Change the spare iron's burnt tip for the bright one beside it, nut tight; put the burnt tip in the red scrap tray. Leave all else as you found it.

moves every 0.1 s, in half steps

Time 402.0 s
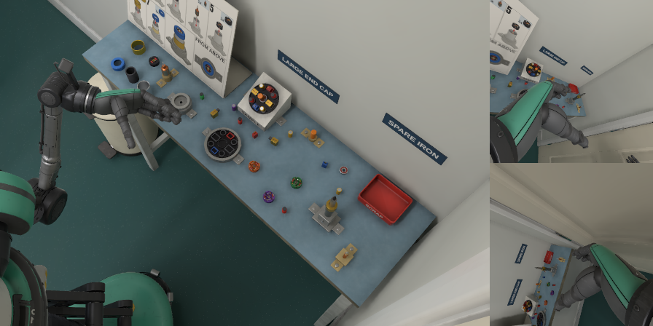C566 R485723247524521595584544469096t515488623i521606624m504606625r487607622l472604602e402767183 L444715363564516425428479434096t515512623i521394624m504394625r487393622l472396602e363773345

hold
R500494500 L500494500
R498482500e500486504 L498482500e487482505
R498466500e495468508 L498466500e477462506
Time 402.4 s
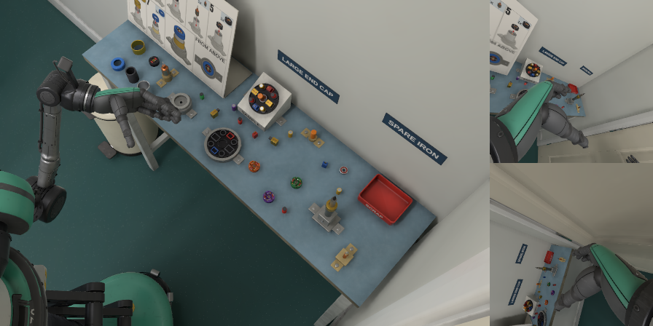C566 R485722247524521595584544469096t515488623i521606624m504606625r487607622l472604602e402766183 L444713363564516425428479434096t515512623i521394624m504394625r487393622l472396602e363772346

R498448500500500498500e493452509 L496450500500500498500e475448506
R496442500e499450508 L496444500e483444512
R498446500e501452506 L500446500e487448513
R502454500e498454504 L502454500e489450509
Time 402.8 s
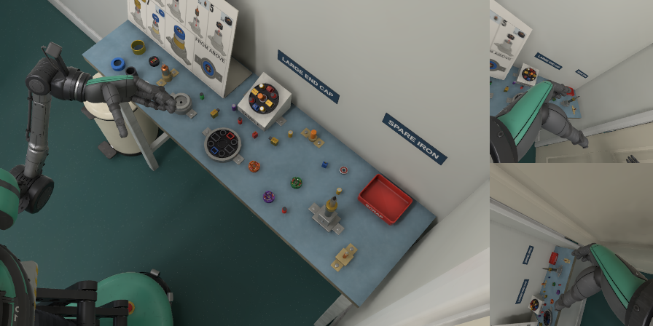C566 R484709247524521595585543469096t515488623i521606624m504606625r487607622l472604602e402756185 L443701363564515425428480434096t515512623i521394624m504394625r487393622l472396602e359761349

R504460500e494456503 L502460500e488454501
R502458500e495456506 L500456500e490452503
R500460500e493456505 L500458500e490452503
R498458500e495456506 L500458500e490452503
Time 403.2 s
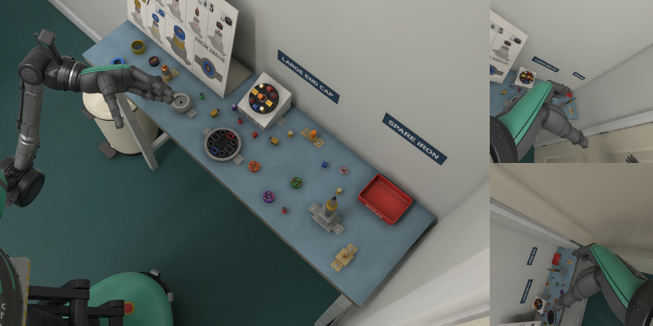C566 R485701247524521595585543469096t515488623i521606624m504606625r487607622l472604602e401747186 L443692363564515425428480434096t515512623i521394624m504394625r487393622l472396602e357752350

R500460500e495456506 L500460500e490454503
R502462500e495458506 L502460500e490454503
R502470500e489462507 L502470500500500502500e484456497
Re485472509 L502484500e483466492
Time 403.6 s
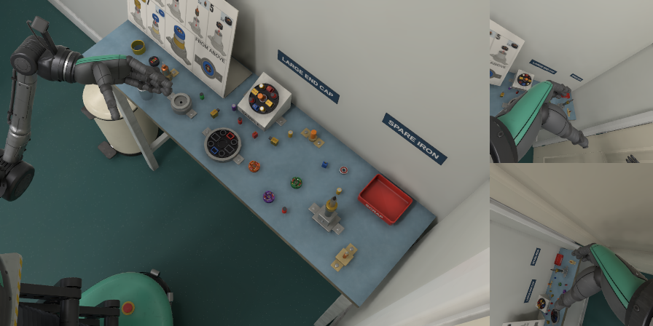C566 R485694247524521595585544469096t515488623i521606624m504606625r487607622l472604602e400738187 L444685363564516425428479434096t515512623i521394624m504394625r487393622l472396602e355742350

hold
R500502500500500502500
hold
hold
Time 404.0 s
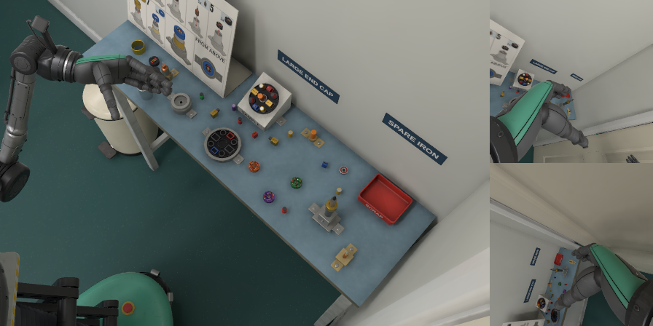C566 R485694247524521595584544469096t515488623i521606624m504606625r487607622l472604602e399737187 L444685363564516425428479434096t515512623i521394624m504394625r487393622l472396602e353740349

R500498502 L500496500
R493496515
R483498533
R472498558
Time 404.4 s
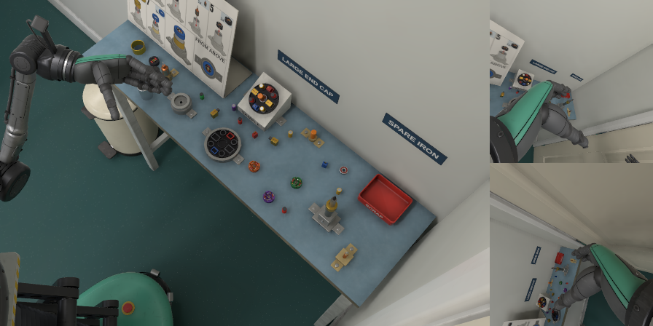C566 R483694250524521595584544469096t515488623i521606624m504606625r487607622l472604602e399737188 L444685363564516425428479434096t515512623i521394624m504394625r487393622l472396602e353740349

R465498577
R462498587
R462498585
R467498571
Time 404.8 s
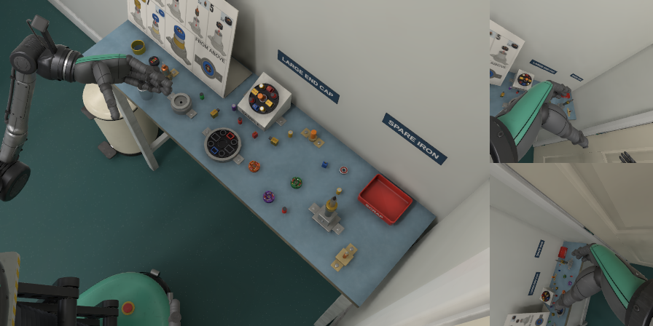C566 R475694268524521595584544469096t515488623i521606624m504606625r487607622l472604602e400739195 L444685363564516425428479434096t515512623i521394624m504394625r487393622l472396602e353740349

R474498558
R482498540
R488500525
R495500512
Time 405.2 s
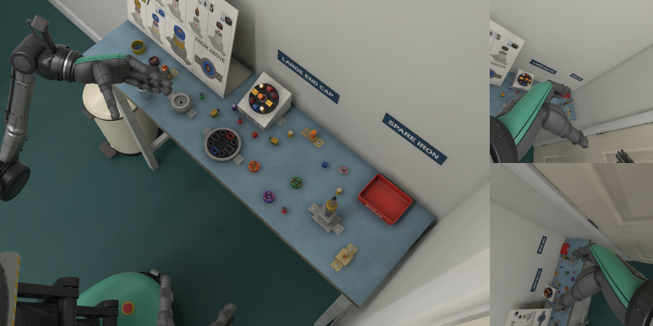C566 R472694275524521595584544469096t515488623i521606624m504606625r487607622l472604602e401740200 L444685363564516425428479434096t515512623i521394624m504394625r487393622l472396602e353740349

R498500504
hold
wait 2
B504501500
B511503500
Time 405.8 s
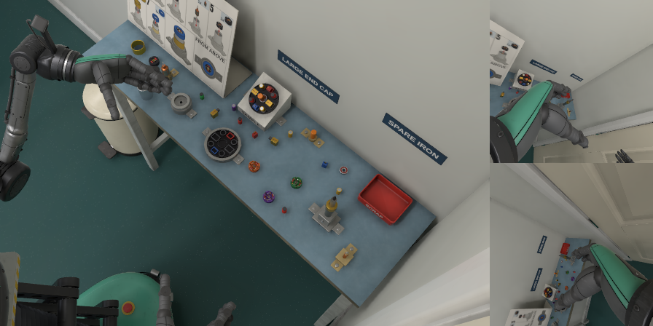C566 R472694276524521595584544469096t515488623i521606624m504606625r487607622l472604602e401740201 L444685363564516425428479434096t515512623i521394624m504394625r487393622l472396602e354740349

B519506500
R510502503 B526508500
B533510500
B538511500
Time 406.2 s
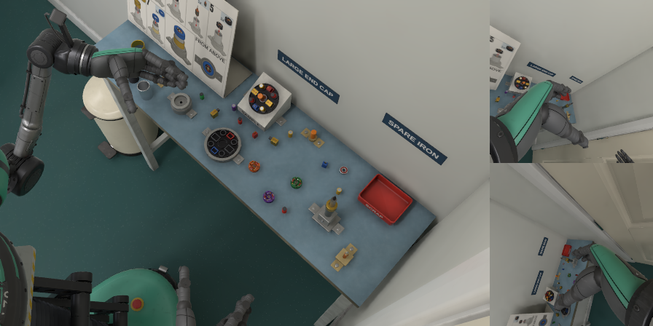C566 R479693279524521595584544469096t515488623i521606624m504606625r487607622l472604602e411740204 L451685366564516425428479434096t515512623i521394624m504394625r487393622l472396602e363740353

B542512500
B544513500
B545513500
B545513500
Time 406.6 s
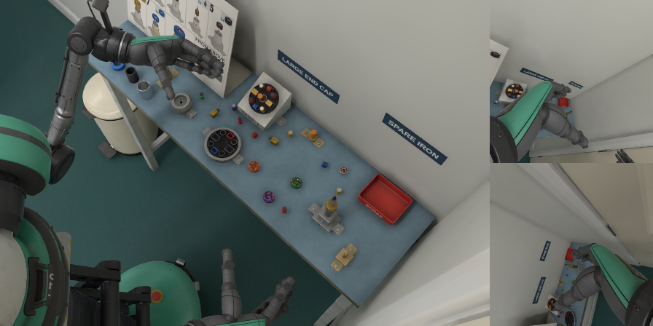C566 R498694287524521595584544469096t515488623i521606624m504606625r487607622l472604602e428740212 L470685374564516425428479434096t515512623i521394624m504394625r487393622l472396602e380740360

B543512500
B540512500
B535510500
B529509500
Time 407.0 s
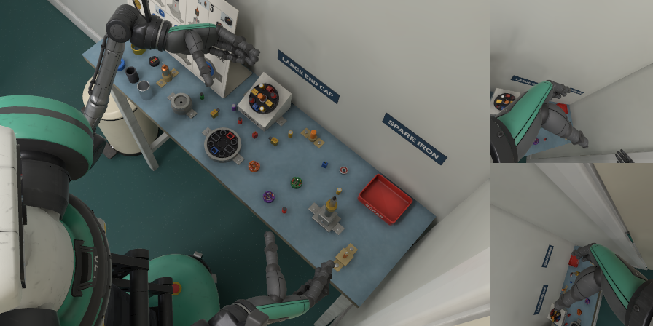C566 R515694293524521595584544469096t515488623i521606624m504606625r487607622l472604602e444740218 L487685381564516425428479434096t515512623i521394624m504394625r487393622l472396602e396740367

B522506500
B515504500
hold
hold
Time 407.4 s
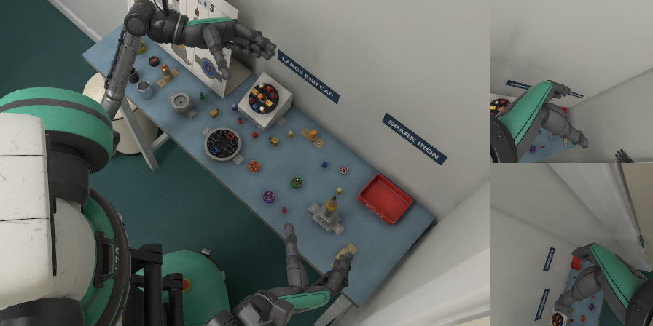C566 R521694296524521595584544469096t515488623i521606624m504606625r487607622l472604602e450740221 L493685383564516425428479434096t515512623i521394624m504394625r487393622l472396602e403740369

hold
hold
hold
hold
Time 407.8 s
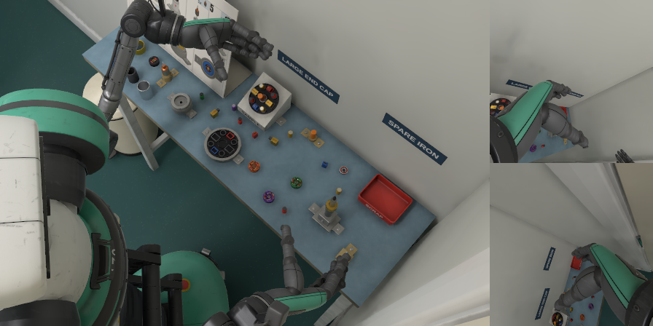C566 R520693296524521595584544469096t515488623i521606624m504606625r487607622l472604602e450740220 L492685383564516425428479434096t515512623i521394624m504394625r487393622l472396602e402740369

hold
hold
hold
hold
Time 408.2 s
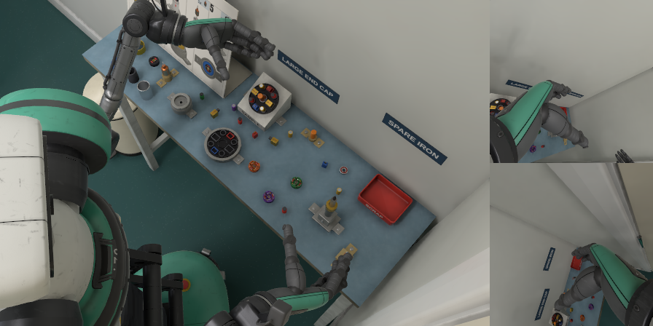C566 R521694296524521595584544469096t515488623i521606624m504606625r487607622l472604602e450740220 L493685383564516425428479434096t515512623i521394624m504394625r487393622l472396602e402740369

Lr500501500
Li501500500m501500500r500518501l500505503
Li502500500r501547490l503533506
Lm502500500r502563461l507560489
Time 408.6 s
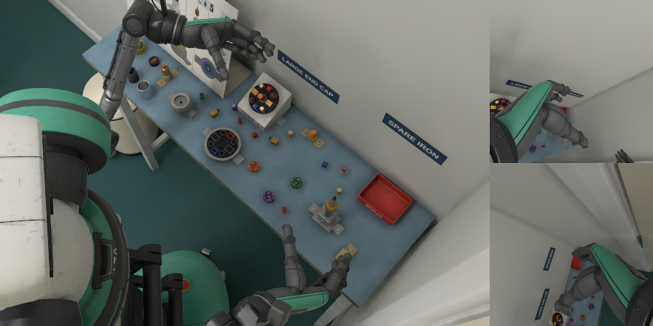C566 R521694296524521595584544469096t515488623i521606624m504606625r487607622l472604602e450740220 L493685383564516425428479434096t515512623i522395624m505394625r488415622l473405607e402740369

Li502500500r502545450l507558460
Lr501518457l502530454
Ll501506469
Lr501500493l501499491
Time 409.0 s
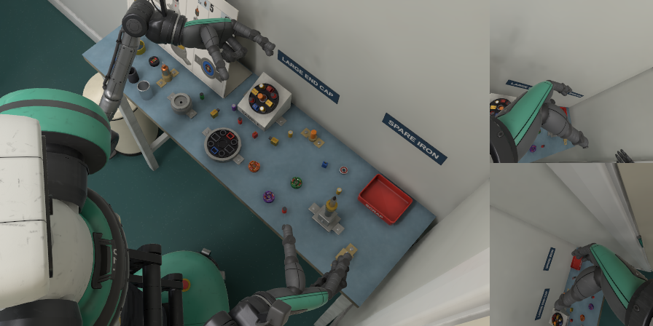C566 R521694296524521595584544469096t515488623i521606624m504606625r487607622l472604602e450740220 L493685383564516425428479434096t515512623i524395624m506394625r489459569l478461564e402740369

L502500498t500498501i500505501m500502500r501500497l501500496
L507506489510504501500t500493501i500511501m500508500
L514516479522508502500t500489501i500514501m500512500r500500499
L523522470530510501500t500488501i500512500m500512500
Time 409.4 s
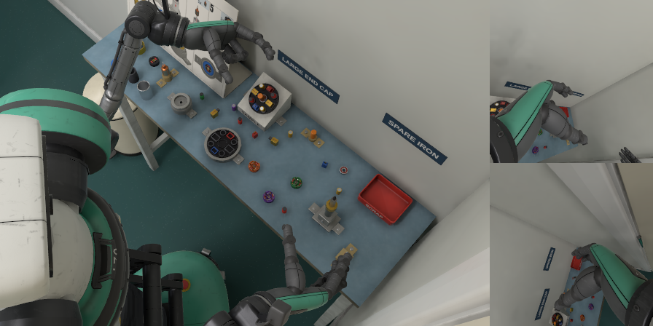C566 R521694296524521595584544469096t515488623i521606624m504606625r487607622l472604602e450740220 L494687381562521424426483435087t515505624i524406626m506401625r490459566l479461560e402740370

L527526464534512501500t500488500i500511500m500512500
L528526460536514501500t500488500i500511500m500512500
L528528460538514502500t500488500i500510500m500512500
L528528460538514502500t500489500i500504500m500510500
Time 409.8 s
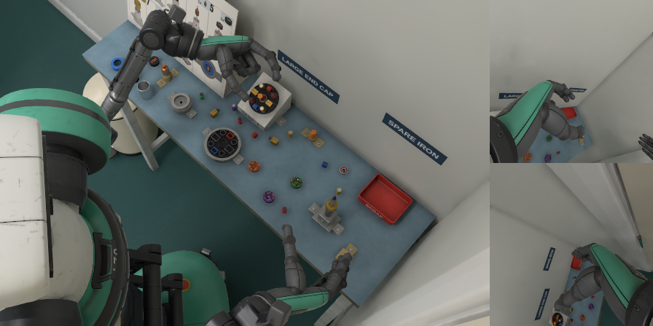C566 R521694296524521595584544469096t515488623i521606624m504606625r487607622l472604602e450740220 L499693373555540427420498440058t515491624i524419626m506416625r490460566l479461560e401739373

L528526460536512503500t500496500i500503500m500505500
L528526460536512503500t500497500m500503500
L528526458536514501500i500502500
L528528458536514501500t500491499i499506499m500505499r500500498l500499498
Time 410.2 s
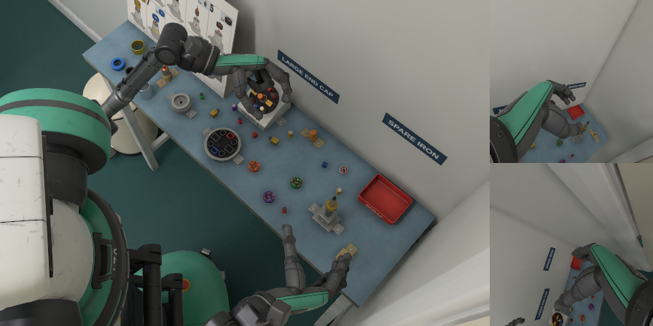C566 R521694296524521595584544469096t515488623i521606624m504606625r487607622l472604602e450740220 L504699367548557433416510447048t515485625i524422626m506422625r490460566l479461560e402736378

L526528458536514501500t500499500i500501500m500501500r500501500l500499500
L528528458538512502500i500499500r500500501
L528526458538512502500l500500501
L528526458536514501500
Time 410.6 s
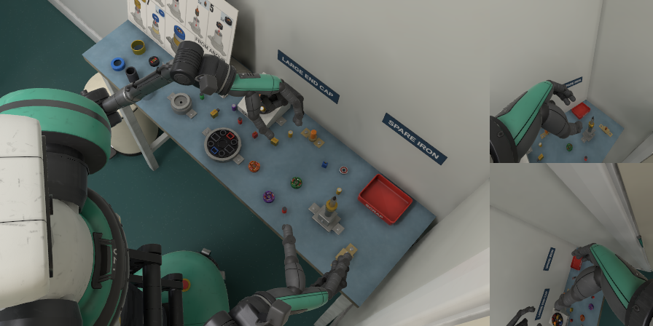C566 R521694296524521595584544469096t515488623i521606624m504606625r487607622l472604602e450740220 L510706357541575449410522461045t515483624i524423625m506423625r490460566l479461560e405732385

L528528458536514501500m500499500
L528528456536514501500
L528528456536512501500
L526528456536512501500
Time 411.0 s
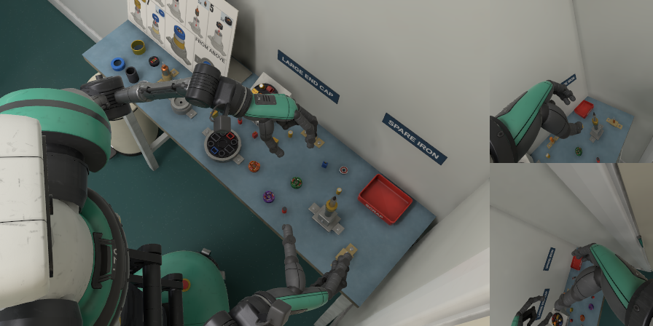C566 R521694296524521595584544469096t515488623i521606624m504606625r487607622l472604602e450740220 L516713350535587466407529477046t515484625i524423625m506423625r490460566l478461560e413728391

L526530458536514501500
L526530458536514501500
L528530458536514501500
L532530461534514503500
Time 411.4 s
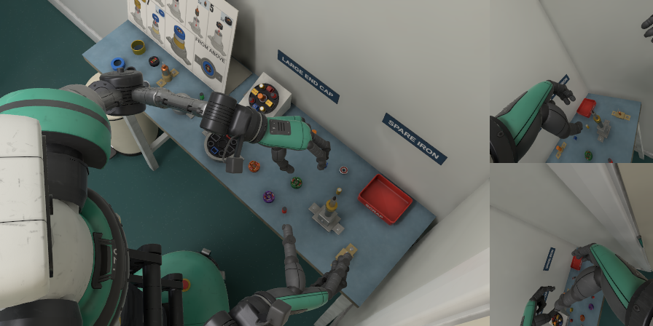C566 R521694296524521595584544469096t515488623i521606624m504606625r487607622l472604602e450740220 L521719342532594486405531494046t515484625i524423625m506423625r490460566l478461560e423725392

L535532467531512507500
L544538476520508518500
L554542481509504529500
L557542487503502534500
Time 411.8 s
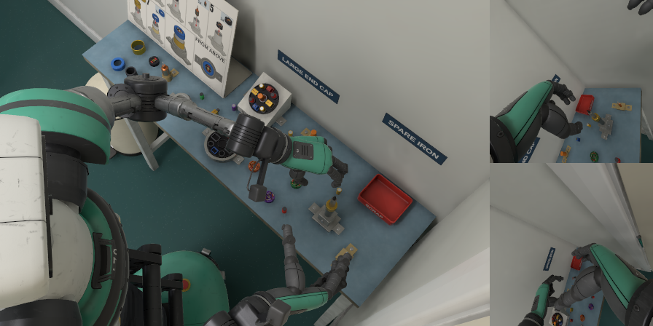C566 R521693296524521595584544469096t515488623i521606624m504606625r487607622l472604602e450740220 L530727337520598499402520504046t515484625i524423625m506423625r490460566l478461560e438724387

L553538493501500532500
L540530498500500526500
L526520498500500516500
L514508499499500508500
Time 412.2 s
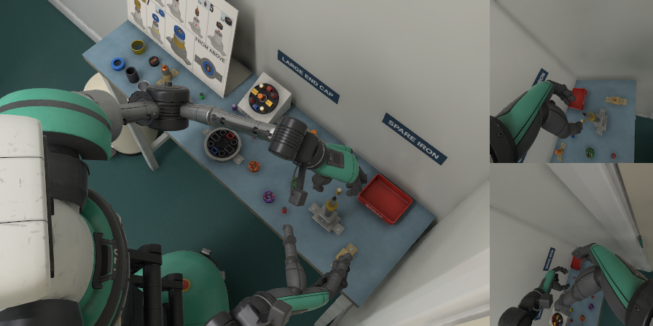C566 R521694296524521595584544469096t515488623i521606624m504606625r487607622l472604602e450740220 L538734336501600500400501505046t515484625i524423625m506423625r490460566l478461560e449722380

hold
L500500500
hold
hold
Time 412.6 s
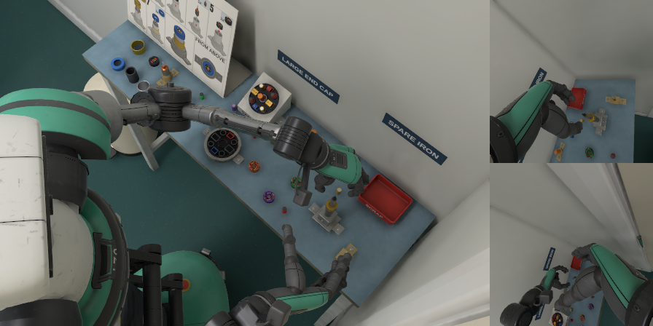C566 R521694296524521595584544469096t515488623i521606624m504606625r487607622l472604602e450740220 L538734336500600500400500505046t515484625i524423625m506423625r490460566l478461560e450722380

hold
L500518500500508500500t500495500i500504500m500505500
L500540500500518500500t500490499i500505500m500505499r500500499l501500499
L502564502500528500500t500498500i500502500m500502500r499500500l501500500
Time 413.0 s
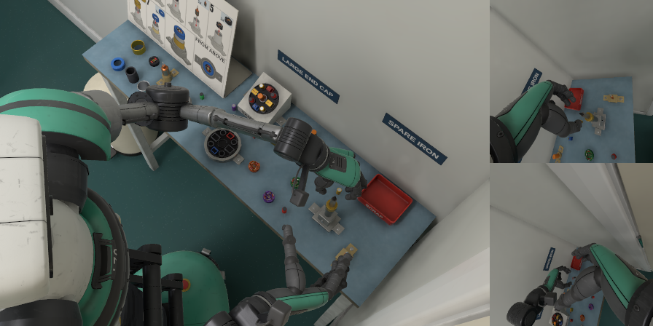C566 R521694296524521595584544469096t515488623i521606624m504606625r487607622l472604602e450740220 L538738336500600500401500510039t515480624i524426625m506426625r490460566l479461560e448723381

L504578502500534498500t500494499i500503499m500503499
L504584504500536498500t500502500i500501500m500500501
L504578502500536500500
L504562502500528500500r501500500
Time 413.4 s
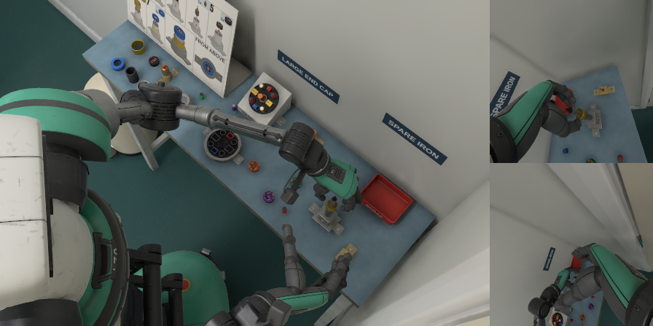C566 R521694296524521595584544469096t515488623i521606624m504606625r487607622l472604602e450740220 L539756337500600500407500537036t515479624i524428625m506427626r490460566l479461560e443724382

L502546500500522500500
L500532500500516500500
L500522500500510498500
L500512502500504498500
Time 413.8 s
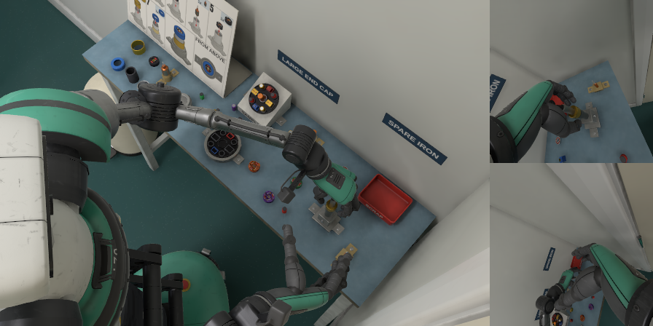C566 R521694296524521595584544469096t515488623i521606624m504606625r487607622l472604602e450740220 L540762337500600500411500546037t515479624i524428625m506427626r491460566l479461560e442725382

L500504502500502500500
hold
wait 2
Lt500496500i500505500m500506499
hold
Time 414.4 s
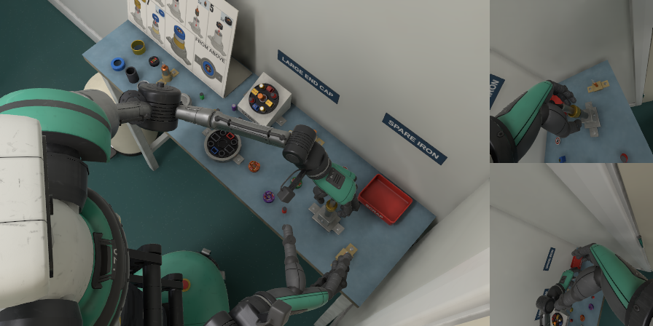C566 R521694296524521595584544469096t515488623i521606624m504606625r487607622l472604602e450740220 L540762337500600500411500546035t515479624i524429625m506428626r491460566l479461560e442725382

Lt500496500i500505500m500506500
Lt500497500i500505500m500505500
Lt500497500i500505500m500504500
Lt500497500i500505500m500505500
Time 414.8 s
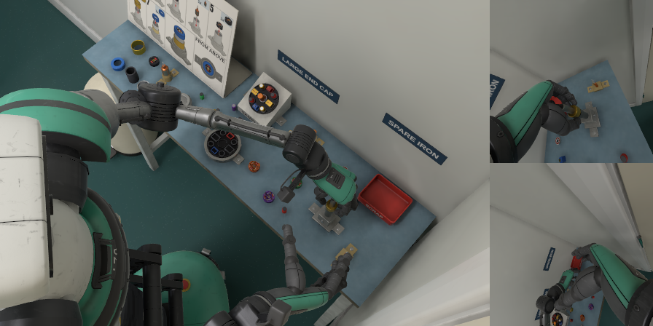C566 R521694296524521595584544469096t515488623i521606624m504606625r487607622l472604602e450740220 L540762337500600500411500546024t515474624i524435626m506435625r491460566l479461560e442725382

Lt500496500i500506500m500505500
Lt500496500i500501500m500505500
L500500500t500494499i499504499m500503499
Lt501482494i498510496m500508496r500500497l500500498
Lt503470488i498516494m499513493
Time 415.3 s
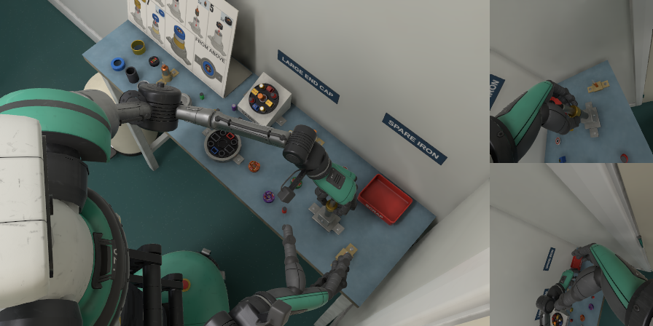C566 R521694296524521595584544469096t515488623i521606624m504606625r487607622l472604602e450740220 L540762337500600500411500546018t515471624i524438625m506439625r491460565l479461559e443725382

Lt504468486i498517493m499515492l500500497
L500500500500492500500t504468487i497518494m499516493r499500497
L500498500500476500500l501500498
L500498500500464500500r500500497l501499498
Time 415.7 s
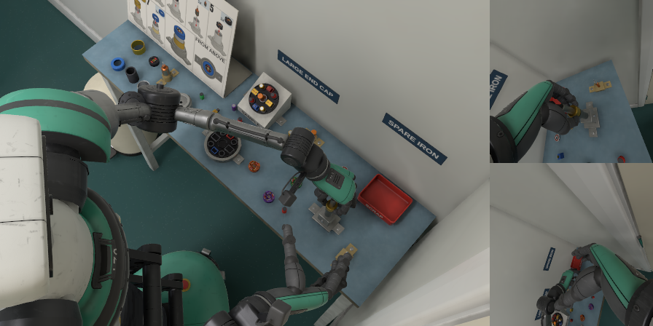C566 R521694296524521595584544469096t515488623i521606624m504606625r487607622l472604602e450740220 L540762337500600500408500540016t514470624i525439626m504439625r490460562l479461556e442726382

L500500500500458500500i496517493r500500497l501499498
L500500500500458500500
L500500500500458500500t508468487r500499497l500500498
L500500500500458500500
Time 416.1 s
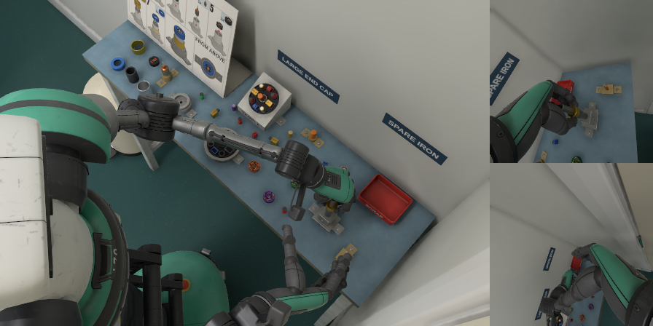C566 R521694296524521595584544469096t515488623i521606624m504606625r487607622l472604602e450740220 L540763337500600499400500509015t509470623i525441625m504439625r490459559l479460553e441729378

L500498502500458500500t512468487m501516492r500499498l500500498
L500498502502458500500
L500500502502458500500
L500500500500458500500t512468486r499499499l500499499
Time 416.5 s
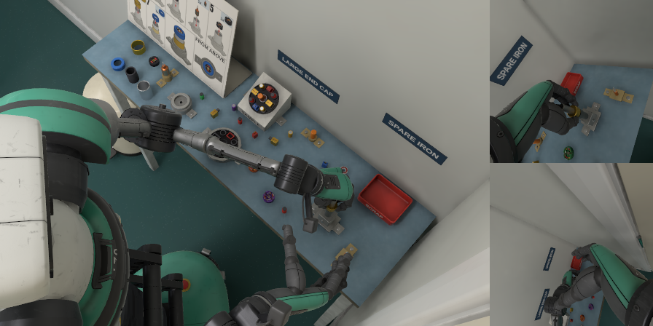C566 R521694296524521595584544469096t515488623i521606624m504606625r487607622l472604602e450740220 L540762337500600500402500480015t514471624i525440626m504441625r490459557l479460552e442732373

L500500500500458500500
L500500498500460500500i496519492m501513493
L500500496500460500500
L500498496500468500500
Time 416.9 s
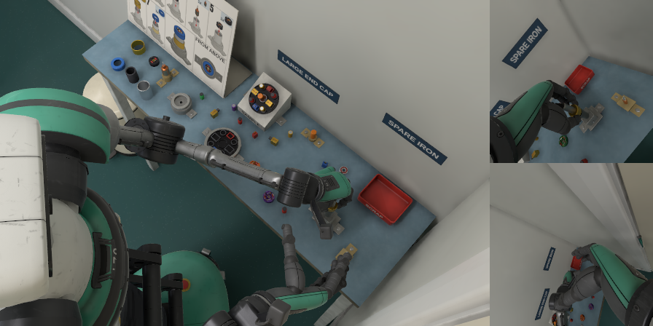C566 R521693296524521595584544469096t515488623i521606624m504606625r487607622l472604602e450740220 L539763338501600500412500452015t518470624i525438626m505441625r490458557l478459551e443734366

Lt503468487r500499499
hold
hold
L503500494500466502500t503471489i495518493m500511495
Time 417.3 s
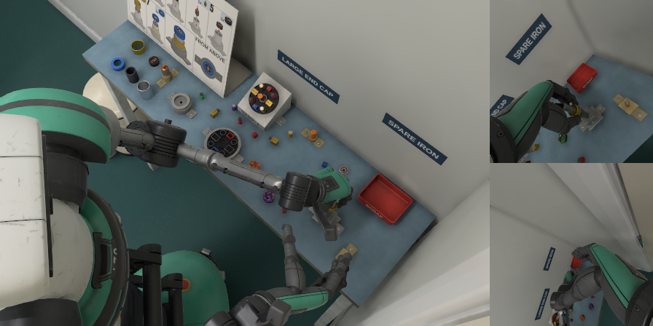C566 R521694296524521595584544469096t515488623i521606624m504606625r487607622l472604602e450740220 L539762338501600500414500449015t517470624i525439626m505441625r490457556l478459551e444734364

L503500494500430502500t502476491i495516494m501508496
L503498494500410500500t502479493i496514495m501507497e547490424
L501500494500414500500t502481494i497513496m501506497
L501500494500444500500t502483495i498512496
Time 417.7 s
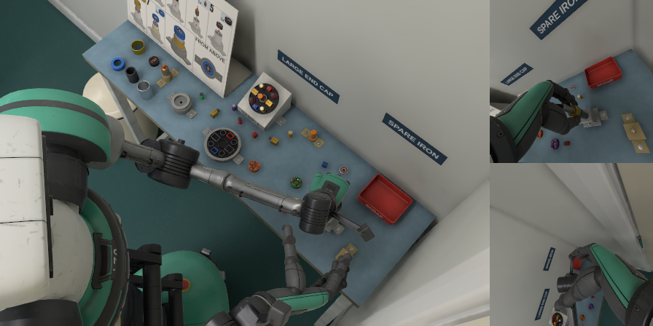C566 R521694296524521595584544469096t515488623i521606624m504606625r487607622l472604602e450740220 L540762337500600500458500409017t516471624i523438626m506439625r490457556l478459551e452733351

Lt502484495i498511496m500507497
Lt502486496m500507497
Li498510496
Lt502490497i499508497m500505498
Lt501496499i500503499m500502499
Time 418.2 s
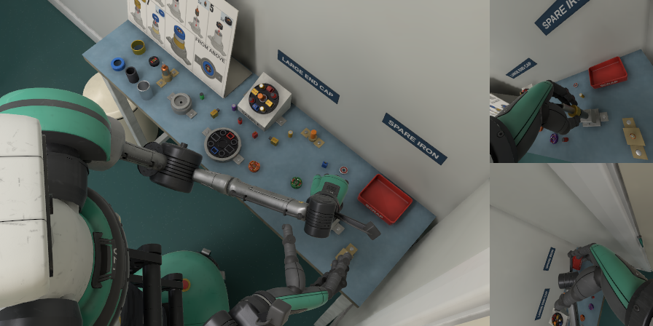C566 R521694296524521595584544469096t515488623i521606624m504606625r487607622l472604602e450740220 L540762337500600500462500407018t516471624i524438625m506439625r490457556l478459551e453732349

L500498496500506500500t500501500i500499500m500499500
L500498496500510500500t500501500m500499500
L500500496500520500500t500502500i499498500m500498500
L502500498500554502500t500503500i499498500m500498500
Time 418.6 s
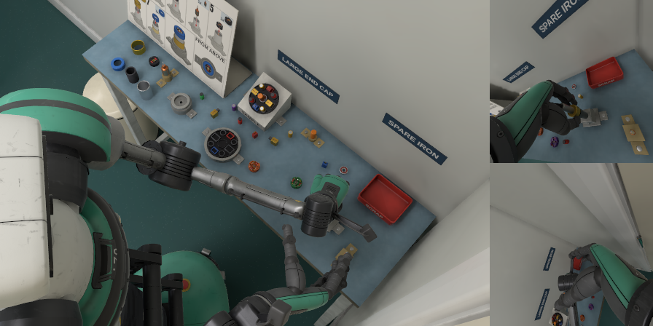C566 R521694296524521595584544469096t515488623i521606624m504606625r487607622l472604602e450740220 L540762337500600500453501412023t516473624i524435626m506435626r490457556l478459551e452732350

L502500500500590502500t500506500i500493500m500494500r500501501l500501501
L500500502500612500500t500506500i500492500m500491499r500501502l500501504e451504598
L498500502498616500500r500502506l500501503
L500500502498616500500i500498500m500497500r500501504l501501506
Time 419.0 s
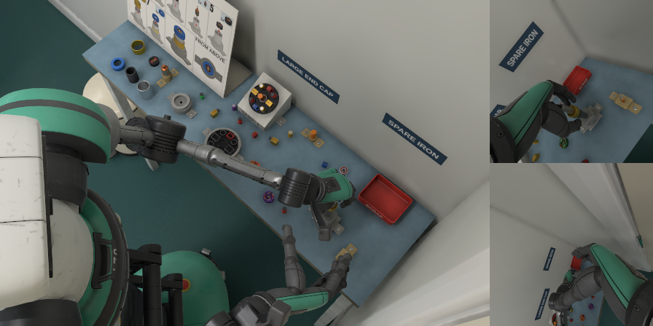C566 R521693296524521595584544469096t515488623i521606624m504606625r487607622l472604602e450740220 L540763337499600500405500469037t516479624i523427626m506427625r490459560l478460554e444733367

L502498500498616500500t499500500l501501504
L502498502498618500500r500502503l501501504
L500498502498618500500r500502503
L502498504498616500500r500501503
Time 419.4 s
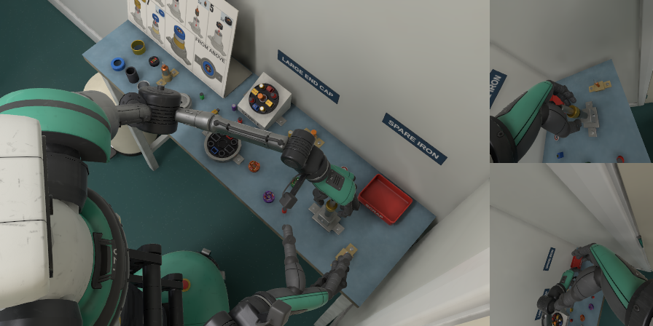C566 R521694296524521595584544469096t515488623i521606624m504606625r487607622l472604602e450740220 L539763337499600501408499539036t515479624i523427626m506427626r490461563l479461559e442726381

L502498504498616500500l500500501
L502498504498616500500r500499501
L502498500498616500500r500499501
L502498500498618502500r500499501
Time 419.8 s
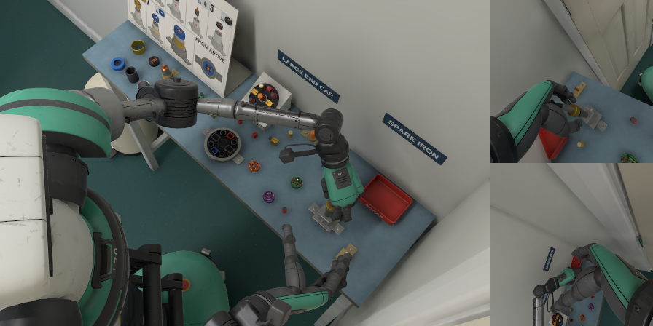C566 R521694296524521595584544469096t515488623i521606624m504606625r487607622l472604602e450740220 L540763338500600501474499597036t515479624i523427626m506427626r490460565l478461560e454718380

L500498498498616502500
L500498498498610502500
L500498498500602500500
L498496500502574500500
